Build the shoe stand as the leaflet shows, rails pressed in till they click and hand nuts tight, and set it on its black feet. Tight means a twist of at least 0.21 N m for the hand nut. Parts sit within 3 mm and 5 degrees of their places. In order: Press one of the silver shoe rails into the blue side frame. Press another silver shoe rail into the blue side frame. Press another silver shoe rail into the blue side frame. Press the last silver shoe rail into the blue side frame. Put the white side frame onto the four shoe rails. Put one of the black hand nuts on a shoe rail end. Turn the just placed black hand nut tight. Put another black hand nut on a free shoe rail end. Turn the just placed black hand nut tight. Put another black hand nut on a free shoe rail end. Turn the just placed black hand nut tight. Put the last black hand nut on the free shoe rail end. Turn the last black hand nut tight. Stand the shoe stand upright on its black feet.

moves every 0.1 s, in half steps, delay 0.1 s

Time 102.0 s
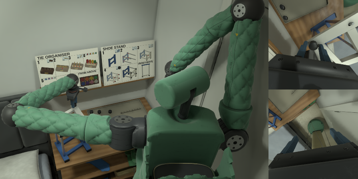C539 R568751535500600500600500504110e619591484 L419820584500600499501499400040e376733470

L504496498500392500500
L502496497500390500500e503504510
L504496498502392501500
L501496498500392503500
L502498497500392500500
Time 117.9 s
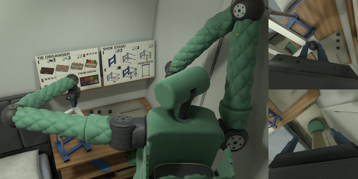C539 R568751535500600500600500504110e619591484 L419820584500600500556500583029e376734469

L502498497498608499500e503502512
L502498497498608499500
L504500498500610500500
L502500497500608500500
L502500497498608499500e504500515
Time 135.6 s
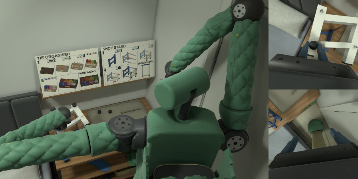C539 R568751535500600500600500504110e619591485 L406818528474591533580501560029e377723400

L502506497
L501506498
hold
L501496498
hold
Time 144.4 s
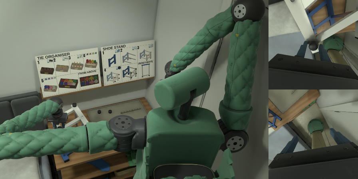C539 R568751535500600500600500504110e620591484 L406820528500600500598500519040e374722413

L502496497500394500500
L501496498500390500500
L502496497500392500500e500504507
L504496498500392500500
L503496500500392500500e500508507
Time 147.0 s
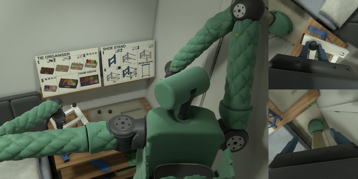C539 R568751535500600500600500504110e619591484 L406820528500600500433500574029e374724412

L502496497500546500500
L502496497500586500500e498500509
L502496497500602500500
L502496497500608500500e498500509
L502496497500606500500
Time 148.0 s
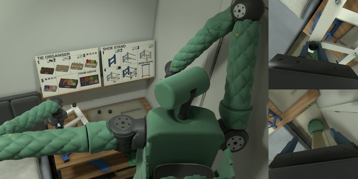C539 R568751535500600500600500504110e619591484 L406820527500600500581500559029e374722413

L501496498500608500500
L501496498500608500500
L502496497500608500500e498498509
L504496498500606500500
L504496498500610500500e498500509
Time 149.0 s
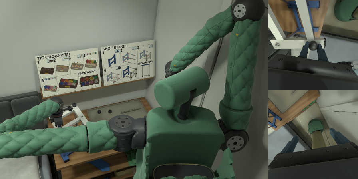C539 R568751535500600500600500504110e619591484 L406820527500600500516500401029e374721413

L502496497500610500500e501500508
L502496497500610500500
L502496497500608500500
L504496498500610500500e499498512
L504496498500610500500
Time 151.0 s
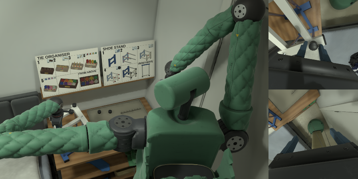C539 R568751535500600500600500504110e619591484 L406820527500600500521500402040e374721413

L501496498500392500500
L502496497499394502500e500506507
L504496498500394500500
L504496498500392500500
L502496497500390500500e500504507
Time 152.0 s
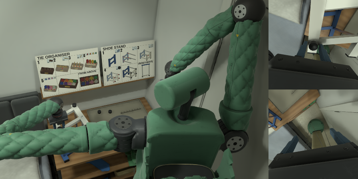C539 R568751535500600500600500504110e620591484 L406820527500600500577500564040e374722413

L502496497500394500500
L502498497500392500500
L503496500500390500500e500508507
L503496500500390500500
L502496497502392501500
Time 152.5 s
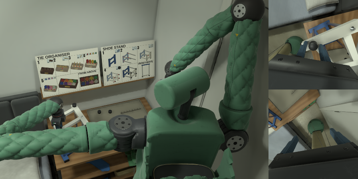C539 R568751535500600500600500504110e619591484 L406820528500600499485501599040e374724413

L502496497502402501500
L502496497500438500500e500504507
L503496500500476500500
L503496500
L502498497500502500460
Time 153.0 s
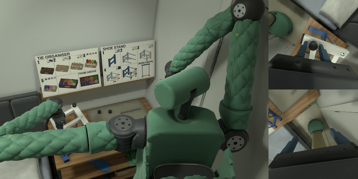C539 R568751535500600500600500504110e619591485 L406820528500600500432500574040e374724412

hold
L502496497500500500500
hold
hold
hold
L503496500500546500500
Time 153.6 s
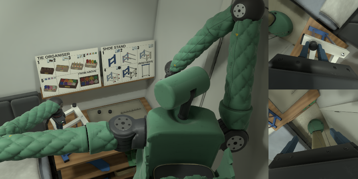C539 R568751535500600500600500504110e619591485 L406820527500600500433500574029e374724412

L503496500500592500500e497498510
L502496497500606500500
L502496497500608500500
L502496497500606500500e498498509
L502496497500608500500
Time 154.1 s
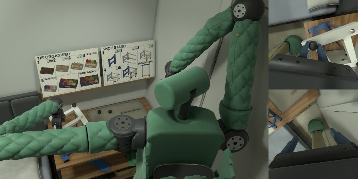C539 R568751535500600500600500504110e619591484 L406820527500600500522500598029e374723413

L502496497500608500500
L504496498500610500500e498500509
L504496498500606500500
L501496498500608500500
L501496498500608500500e498498509
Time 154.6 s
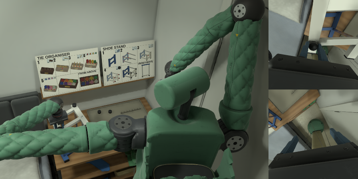C539 R568751535500600500600500504110e619591484 L406820527500600500595500532029e374722413

L502496497500608500500
L502496497500606500500
L502496497500610500500e500498507
L501496498500608500500
L501496498500610500500
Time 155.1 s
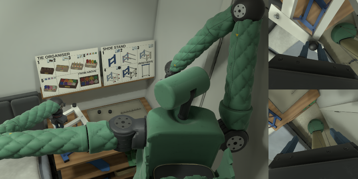C539 R568751535500600500600500504110e619591484 L406820527500600500577500436029e374721413

L502496497500610500500e500500510
L504496498500606500500
L504496498500608500500
L502496497500606500500e500500510
L504496498500608500500
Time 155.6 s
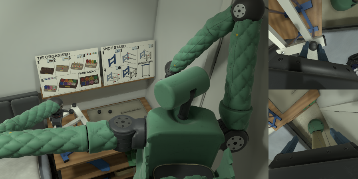C539 R568751535500600500600500504110e619591484 L406820527500600500484500401029e374720413

L504496498500606500500e500500510
L502496497500610500500
L501496498500608500500e497500510
L501496498500608500500
L502496497500600500511e496502509
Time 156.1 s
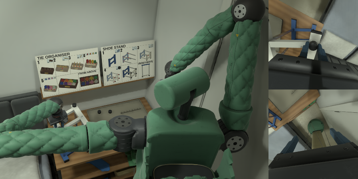C539 R568751535500600500600500504110e620591484 L406820527500600500408500461029e374720414

L504496498500564500500
hold
hold
L502496497500492500500
L502496497500456500500
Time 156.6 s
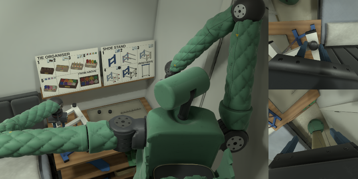C539 R568751535500600500600500504110e620591484 L406820527500600500401500486040e374720414

L501496498500416500500
Re487504510 L501498498500398500500e500508507
L502498497500394500500
L502496497500392500500
Re489504512 L502496497499394502500e498506509
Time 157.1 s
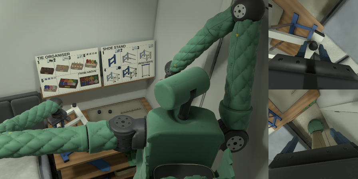C539 R568751535500600500600500504110e619591484 L406820527501600500451501413040e374720413

L503496500499394502500
L503496500500392500500
L502496497500392500500e501504506
L502496497500392500500
L503496500500394500500
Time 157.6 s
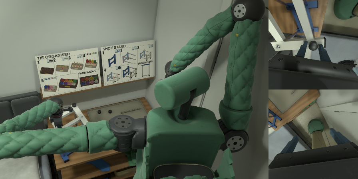C539 R568751535500600500600500504110e619591484 L406820527500600500547500412040e374721413

L502498497500392500500e500504507
L502496497500396500500
L502496497500394500500
Re489504512 L504496498500392500500e498506509
L503496500500392500500
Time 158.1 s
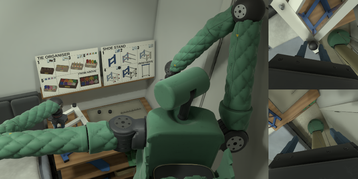C539 R568751535500600500600500504110e620591484 L406820527500600500600500493040e374722413

L501496498500392500500
L502498497500394500500e500506507
Re484502511 L502496497500394500500
L502496497500392500500e501510508
L502496497500390500500
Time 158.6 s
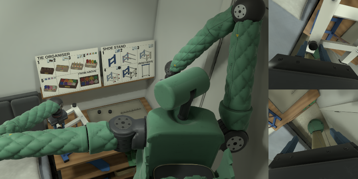C539 R568751535500600500600500504110e619591484 L406820527500600500558500581040e374723413

L503498500500392500500
L503496500500394500500e498502509
L504496498500394500500
L502496497500392500500e499504504
L502496497500402500500
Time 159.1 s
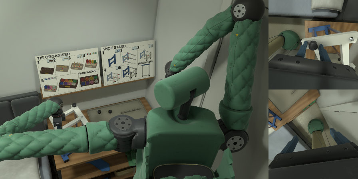C539 R568751535500600500600500504110e619591484 L406820527500600500461501592040e374723412

L502496497500438500500
L504498498500480500500
L503496500
L503496500500500500460
hold
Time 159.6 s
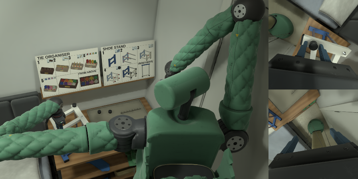C539 R568751535500600500600500504110e619591484 L406820527501600500437501578034e374723413

hold
hold
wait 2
L502496497502546501500e500502507
L502496497502590501500
L502496497500604500500e498500509
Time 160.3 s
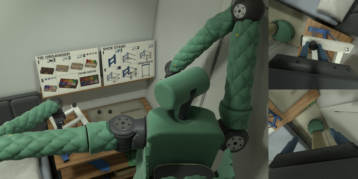C539 R568751535500600500600500504110e619591484 L406820527501600500466501594029e374723413

L502496497502606501500
L501496498502606501500
L501496498500608500500e499500512
L501496498500606500500
L501496498500608500500
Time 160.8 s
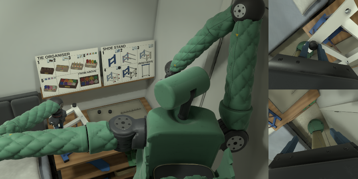C539 R568751535500600500600500504110e619591484 L406820527500600499562501578029e374723413

L504496498500608500500e498498509
L504496498501608498500
L503496500501606498500
L503496500500608500500e498500509
L504496498500606500500
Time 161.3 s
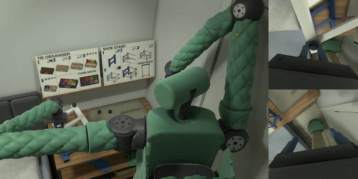C539 R568751535500600500600500504110e619591485 L406820527499600500599501488029e374722413

L502496497501606498500
L502496497500606500500e500498510
L504496498500606500500
L504496498500608500500
L502496497500608500500e501502508
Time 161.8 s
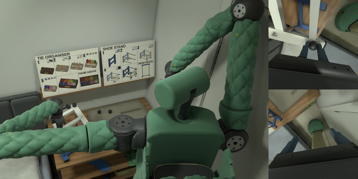C539 R568751535500600500600500504110e619591484 L406820527500600500543501410029e374721413

L501496498500608500500
L501496498500606500500
L502496497500606500500e499498512
L502496497500606500500
L502496497500606500500e497500510
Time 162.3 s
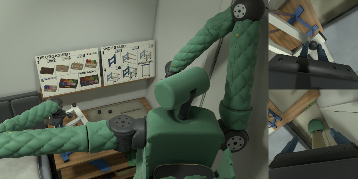C539 R568751535500600500600500504110e619591484 L406820527500600501445501416029e374720413

L502496497500606500500
L502496497500606500500e496500512
L502496497500600500511
L502496497500562500500
L502496497500522500500
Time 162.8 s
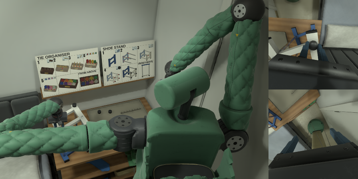C539 R568751535500600500600500504110e619591484 L406821527500600500401500487035e374719414

hold
L501496498500492500500
L501496498500456500500e497508508
L504498498500416500500
L504498498499396502500
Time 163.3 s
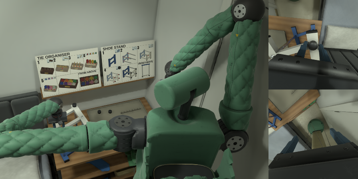C539 R568751535500600500600500504110e620592484 L406821527501600500409501458040e374720414

Re487504510 L502496497499394502500e500508507
L501496498500396500500
L501496498500394500500
L502498497500392500500e500504507
Re486502512 L504496498500394500500
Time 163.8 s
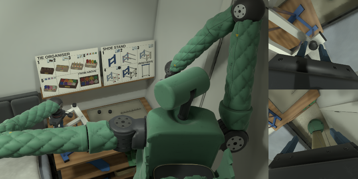C539 R568751535500600500600500504110e620592484 L406821527500600500488500401040e374721414

L504496498500394500500e500506507
Re488500513 L503496500500394500500
L502498497499396502500e501510508
L501494498499394502500
L502498497500392500500
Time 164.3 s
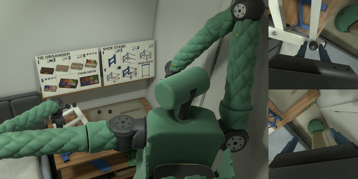C539 R568751535500600500600500504110e619591485 L406820528500600500577500437040e374722413

L502496497500394500500e499502504
L502496497500394500500
L504496498500394500500
L504498498500392500500e500506507
L503496500500392500500
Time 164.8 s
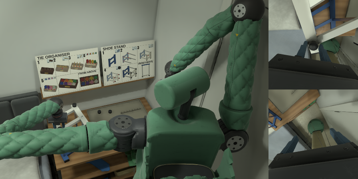C539 R568751535500600500600500504110e619591484 L406821527500600500595500532040e374722413

L501496498500396500500
L502496497500394500500e499502504
L502496497500394500500
L502496497500392500500e500506507
L502498497499392502500
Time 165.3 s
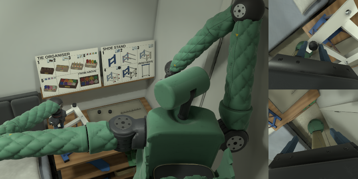C539 R568751535500600500600500504110e619591484 L406821527500600500524500597040e374723413

L504496498500400500500e500506507
L503496500500442500500
L501496498500480500500
hold
L504496498502500501460
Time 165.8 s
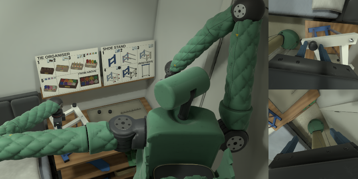C539 R568751535500600500600500504110e619591484 L406821527501600499476501597040e374724413

hold
hold
hold
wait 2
L501498498500546500500
L501498498500592500500e498500509
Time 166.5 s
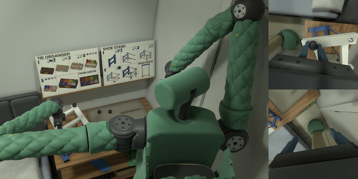C539 R568751535500600500600500504110e619591484 L406820527500600500481500598029e374723413

L502498497500606500500
L501498498500606500500
L501498498500608500500e498498509
L501498498500606500500
L502500497500606500500
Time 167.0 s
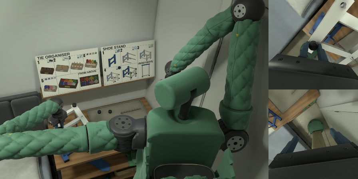C539 R568751535500600500600500504110e619591485 L406821527500600500573500569029e374723413

L502500497500610500500e498498509
L502500497500608500500
L501500498500606500500
L502500497500608500500e500502507
L502500497500608500500
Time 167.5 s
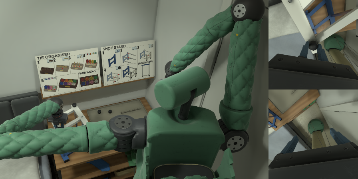C539 R568751535500600500600500504110e619591485 L406821527500600500597500474029e374722413

L501500498500608500500
L502502497500606500500
L504502498500608500500e500502510
L502502497500604500500
L502502497500598500500
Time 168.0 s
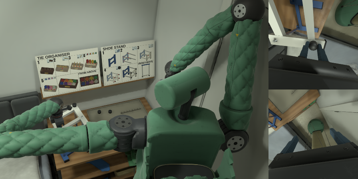C539 R568751535500600500600500504110e619591485 L406821527500600500528500404029e374721414

L502502497500586500500
L502502497500574500500e500502510
L502502497500564500500
L502502497500552500500
L502502497500544500500
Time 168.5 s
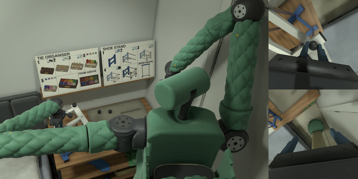C539 R568751535500600500600500504110e619591484 L406821527500600500458500409029e374720414

L502502497500536500500
L502502497500530500500
L502502497500524500500
Re490504510 L502502497500520500500e500508507
L502502497500512500500
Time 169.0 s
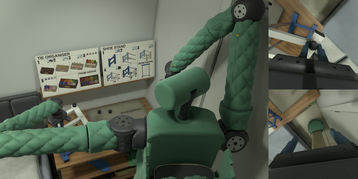C539 R568751535500600500600500504110e619591484 L406821527500600500433500425029e374720414

hold
hold
L502502497500508500500
L502502497500514500500
L502502497500512500500
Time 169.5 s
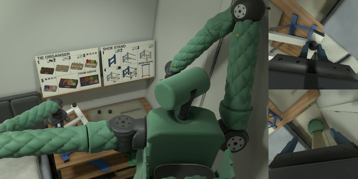C539 R568751535500600500600500504110e619591484 L406821527500600500428500430029e374720414

hold
hold
L502496497500500500500
hold
hold
hold
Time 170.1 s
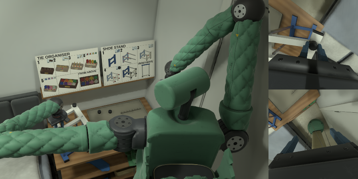C539 R568751535500600500600500504110e620591484 L406821527500600500426500432029e374720414

L501496498500500500511
hold
hold
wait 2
L504496498
L505492496
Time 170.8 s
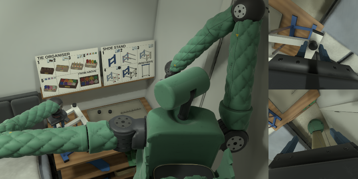C539 R568751535500600500600500504110e620591484 L406821528500600500426500432040e374720414

L504476498
L504456498
L516444512501490498500
L531440528502478494500
L545454546502458494500
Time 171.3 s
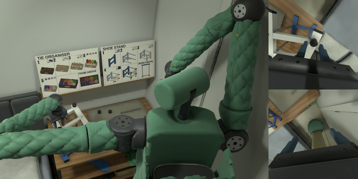C539 R568751534500600500600500504110e620591484 L408811530501600501430502429040e374720414

L551472558504438495500
L553488562504428495500
L557496565505422494503
L555502564505422494500
L550508560504424495500
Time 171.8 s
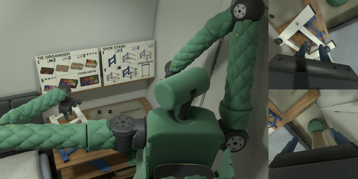C539 R568751535500600500600500504110e619591484 L422807546505600506485507401043e372721432

L550514563505422496500
L548520563504424498500
L544524565504424498500
L543530570507424498500e509510599
L540536567508426499500e513508597
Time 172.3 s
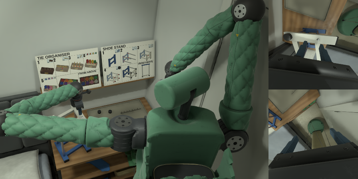C539 R568751535500600500600500504110e619591484 L434813564501599512555510417043e373725455

L537538570508426499500e519512604
L537544570510426500500
L535548571512428501500
L533556572512428501500
L529560574513430502500
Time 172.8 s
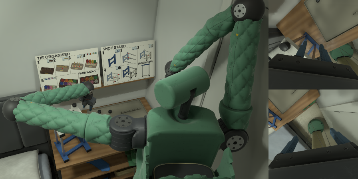C539 R568751535500600500600500504110e619591484 L444826585491598518595514472043e379730482

L527566578516432502500e545540604
L524572578517436500500
L520574580519440502500
L521582583519442502500
L516584582519446502500e567566587
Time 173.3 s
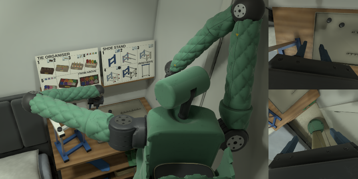C539 R568751535500600500600500504110e619591483 L450847607477595522593514534043e393743507

L515588581520450500500e571564583
L513588580520458500500
L511588578517464500500
L511582573516470499500
L508574563513476500500e576562555
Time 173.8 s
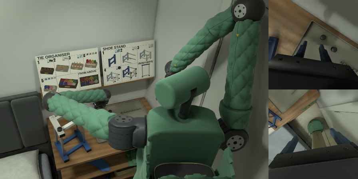C539 R568751535500600500600500504110e619591483 L454872630468591525571506571043e412761526

L504556548508484499500
L504538535506490499500
L502524521506494499500
L500510510
L502500501502498501500
